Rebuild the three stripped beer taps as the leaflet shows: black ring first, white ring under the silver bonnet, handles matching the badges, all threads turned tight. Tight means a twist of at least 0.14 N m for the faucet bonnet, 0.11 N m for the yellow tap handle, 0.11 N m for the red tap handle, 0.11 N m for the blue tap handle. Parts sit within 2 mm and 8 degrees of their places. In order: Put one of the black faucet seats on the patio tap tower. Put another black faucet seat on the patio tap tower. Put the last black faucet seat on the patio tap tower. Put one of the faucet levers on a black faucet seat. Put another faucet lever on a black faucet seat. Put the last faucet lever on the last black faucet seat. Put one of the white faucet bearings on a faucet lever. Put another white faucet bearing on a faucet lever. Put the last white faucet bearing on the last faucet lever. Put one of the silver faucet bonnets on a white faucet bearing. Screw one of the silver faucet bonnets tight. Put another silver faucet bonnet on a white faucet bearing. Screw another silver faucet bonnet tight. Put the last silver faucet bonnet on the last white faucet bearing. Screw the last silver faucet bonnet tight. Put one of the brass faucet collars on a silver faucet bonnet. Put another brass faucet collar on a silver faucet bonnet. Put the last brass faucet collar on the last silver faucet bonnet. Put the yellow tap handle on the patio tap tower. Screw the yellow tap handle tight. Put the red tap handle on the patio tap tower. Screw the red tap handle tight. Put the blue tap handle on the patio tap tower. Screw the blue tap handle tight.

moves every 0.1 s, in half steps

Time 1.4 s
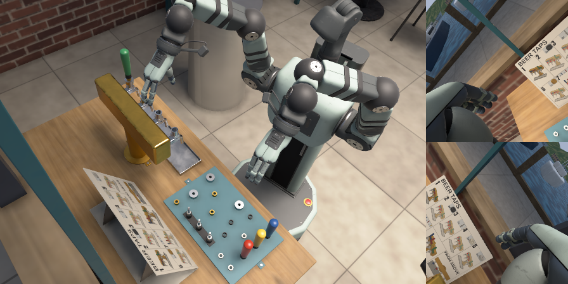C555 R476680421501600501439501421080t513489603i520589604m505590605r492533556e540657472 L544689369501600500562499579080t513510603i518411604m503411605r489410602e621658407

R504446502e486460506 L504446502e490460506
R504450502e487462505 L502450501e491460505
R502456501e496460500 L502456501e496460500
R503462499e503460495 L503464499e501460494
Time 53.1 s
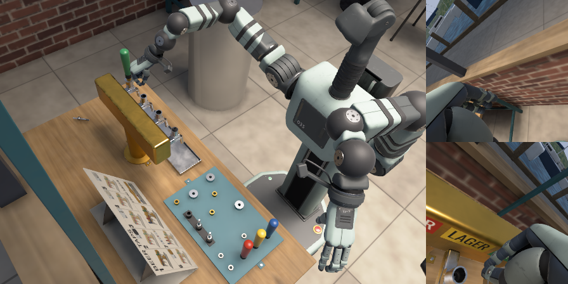C555 R451735479501600499402501482000t512535604i515544605m505536558r492534551e526684525 L569675312500600500509500600080t513510603i518411604m503411605r489410602e624642378

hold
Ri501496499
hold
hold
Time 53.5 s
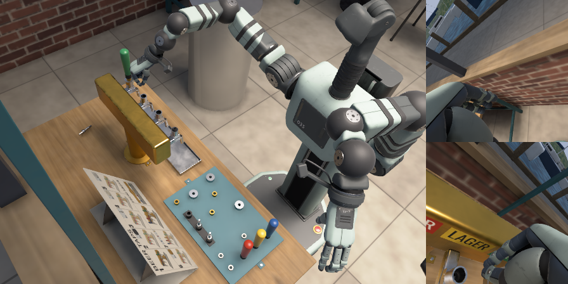C555 R451735479501600499402501482000t512535604i515544605m505536558r492534551e526684525 L569675312500600500509500600080t513510603i518411604m503411605r489410602e624642378

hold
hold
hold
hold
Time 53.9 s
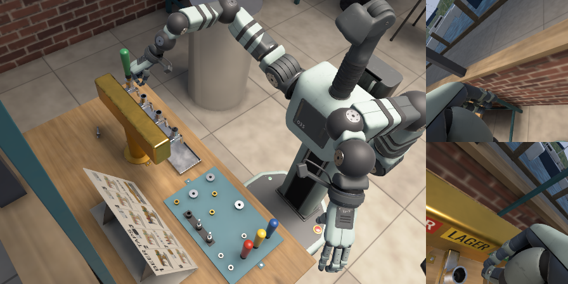C555 R451735479501600499402501482000t512535604i515544605m505536558r492534551e526684525 L569675312500600500509500600080t513510603i518411604m503411605r489410602e624642378

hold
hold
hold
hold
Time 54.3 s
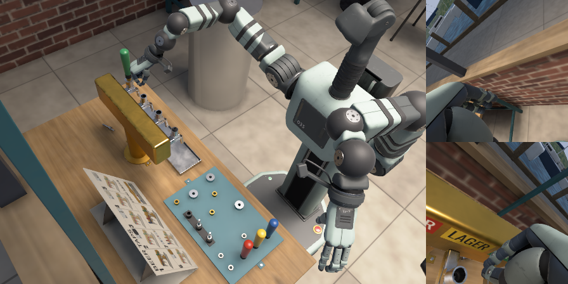C555 R451735479501600499402501482000t512535604i515544605m505536558r492534551e526684525 L569675312500600500509500600080t513510603i518411604m503411605r489410602e624642378

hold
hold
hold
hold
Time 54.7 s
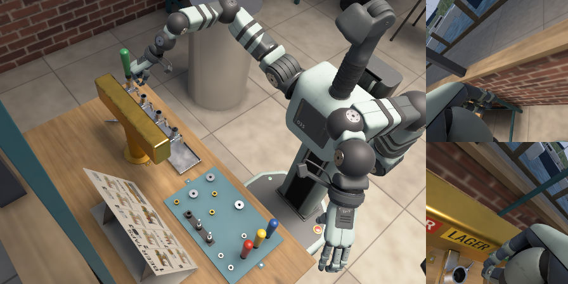C555 R451735479501600499402501482000t512535604i515544605m505536558r492534551e526684525 L569675312500600500509500600080t513510603i518411604m503411605r489410602e624642378

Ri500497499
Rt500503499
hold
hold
